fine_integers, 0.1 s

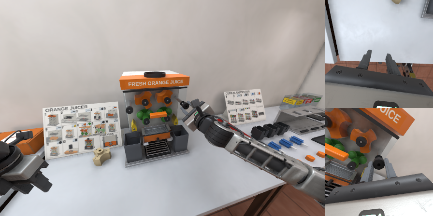R 581 -162 330, 98 17 0, 13 -72 68, 31. L 353 340 192, 15 0 -99, 0 -100 0, 42. Base. Camera 132 -9 537, 90 -8 -42, -9 -100 0
58076,-16224,33007,17705,8825,18937,3070,35285,33973,19238,31315,78,2360,4158,0,0,0

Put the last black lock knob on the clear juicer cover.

59108,-16096,32955,17718,8752,18890,6,35319,33970,19224,31314,78,2359,4158,9,0,-1
